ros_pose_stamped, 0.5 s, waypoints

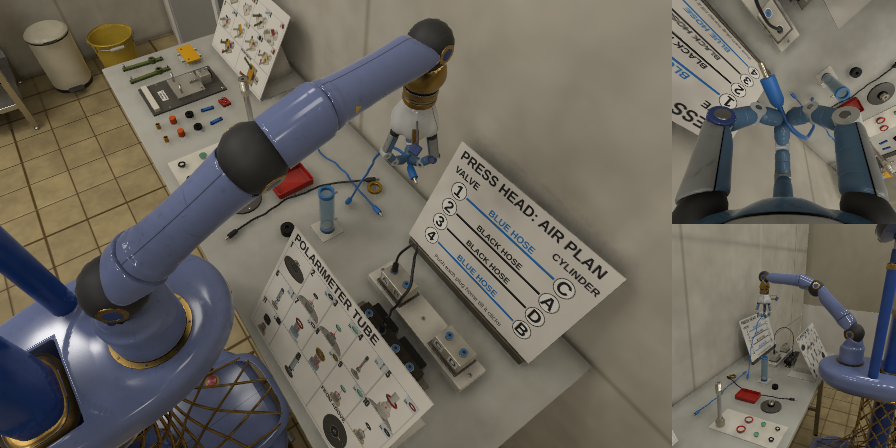R 629 -77 360, 0 0 -100, -28 96 0, 5, tips 0 -10 132, 10 6 133, -10 3 132. Base. Camera 148 -480 982, 35 47 -81, 80 -60 0
pose: {position: {x: 0.6295, y: -0.0771, z: 0.3604}, orientation: {x: -0.140, y: 0.990, z: 0.002, w: 0.001}}
gripper: {position: 0.0053}
thumb: {thumb_x: 0.0000, thumb_y: -0.0104, thumb_z: 0.1325}
index: {index_x: 0.0097, index_y: 0.0060, index_z: 0.1332}
middle: {middle_x: -0.0097, middle_y: 0.0030, middle_z: 0.1322}
base: {forward: 0.0000, left: 0.0000, turn_left: 0.000}

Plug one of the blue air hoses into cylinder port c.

pose: {position: {x: 0.6300, y: -0.0768, z: 0.3601}, orientation: {x: -0.140, y: 0.990, z: 0.002, w: 0.000}}
gripper: {position: 0.0000}
thumb: {thumb_x: 0.0000, thumb_y: -0.0077, thumb_z: 0.1306}
index: {index_x: 0.0047, index_y: 0.0030, index_z: 0.1302}
middle: {middle_x: -0.0066, middle_y: 0.0033, middle_z: 0.1303}
base: {forward: -0.0013, left: -0.0214, turn_left: 0.000}
